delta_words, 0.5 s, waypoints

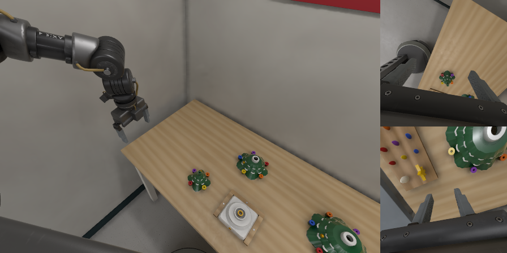R 752 650 55, 0 100 0, -61 0 79, 44. L -206 476 421, 0 100 0, 52 0 85, 110. Base. Camera 813, 0 74 67, 100 0 0

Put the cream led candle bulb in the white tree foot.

R right 41 down 63 near 93 ccw 28 close 3 L right 0 B500500500
